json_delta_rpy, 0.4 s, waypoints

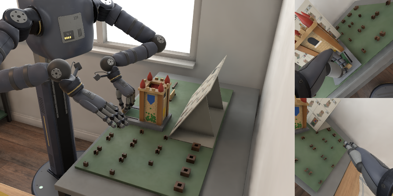R 541 -240 215, 0 1 -100, 86 50 1, 29, tips 56 104 74, 27 143 97, 4 154 102, -17 145 98, -40 123 86. L 352 84 60, -1 -1 -100, -99 -14 1, 2, tips 15 -39 125, 21 -57 126, 5 -55 125, -12 -51 122, -27 -52 109. Base. Camera 1214 -785 784, -56 68 -48, 76 65 2

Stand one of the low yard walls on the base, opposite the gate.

{"right": {"position": {"x": -0.2, "y": 0.1, "z": 0.0}, "thumb": {"thumb_x": 0.0, "thumb_y": 0.1, "thumb_z": -0.1}, "middle": {"middle_x": 0.0, "middle_y": -0.3, "middle_z": 0.1}, "ring": {"ring_x": 0.0, "ring_y": -0.3, "ring_z": 0.2}, "little": {"little_x": -0.2, "little_y": -0.8, "little_z": 0.6}}, "left": {"position": {"x": 0.0, "y": 0.0, "z": 0.1}, "grip": 0.13, "thumb": {"thumb_x": -0.1, "thumb_y": 6.5, "thumb_z": 0.4}, "index": {"index_x": 0.2, "index_y": -6.3, "index_z": 0.2}, "middle": {"middle_x": 0.0, "middle_y": -6.4, "middle_z": 0.2}, "ring": {"ring_x": 0.0, "ring_y": -6.2, "ring_z": -0.3}, "little": {"little_x": 0.0, "little_y": -8.0, "little_z": 0.0}}}
